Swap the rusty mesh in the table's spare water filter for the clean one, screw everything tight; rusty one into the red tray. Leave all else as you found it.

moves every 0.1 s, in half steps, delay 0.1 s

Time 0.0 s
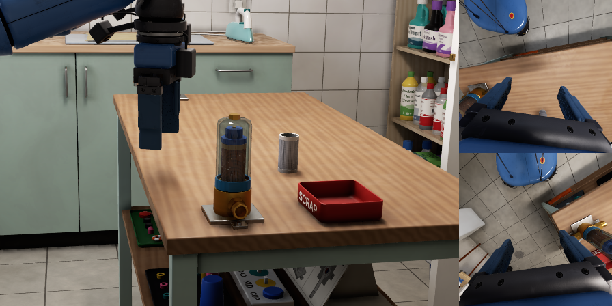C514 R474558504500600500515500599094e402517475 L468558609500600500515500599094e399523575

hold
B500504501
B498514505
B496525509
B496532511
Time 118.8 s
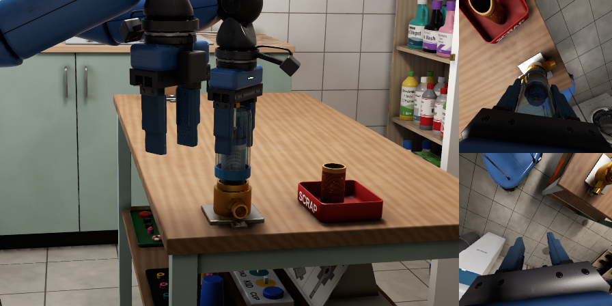C514 R479556483502600500564499577047e402523481 L500571548500600500451500413057e425518574

hold
hold
R499500498 L499498498
hold
hold
L498498501
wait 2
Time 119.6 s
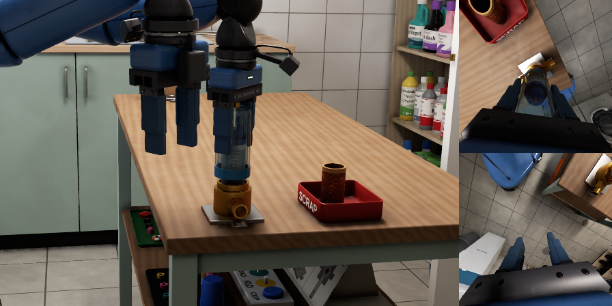C514 R479556483502600500564499577047e402523481 L500571548500600500451500413057e424518574

L498502501
L497508499
L497506499
hold
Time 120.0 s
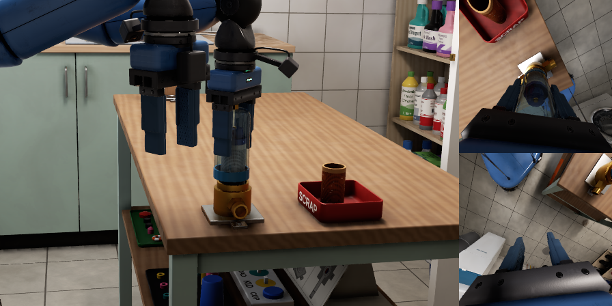C514 R479556483502600500564499577047e402523481 L500572548500600500451500413057e424518574

hold
L498500501
L498502501
L498506501
L500508500
L500508500
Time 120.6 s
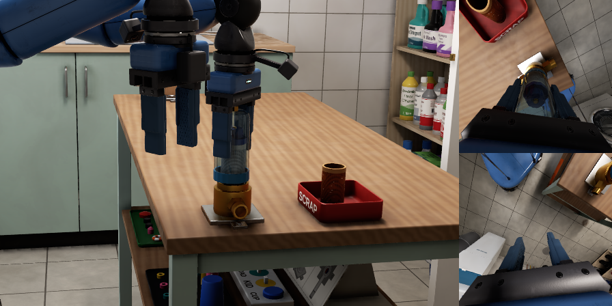C514 R479556483502600500564499577047e402523481 L499573548500600500451500413056e424518574

L500506500
L500508500
L502500499
L500500500
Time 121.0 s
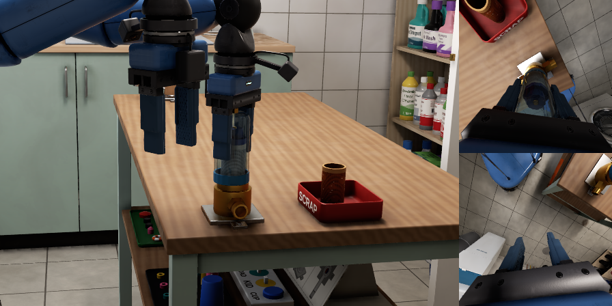C514 R479555483502600500564499577047e402523481 L500574548500600500451500413056e424518574

hold
hold
hold
hold
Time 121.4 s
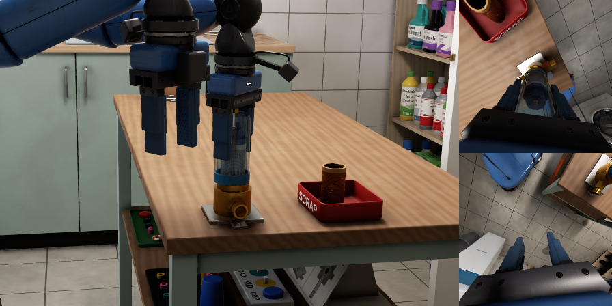C514 R479556483502600500564499577047e402523481 L500574548500600500451500413056e424518574

hold
L498496501
L498492501
hold
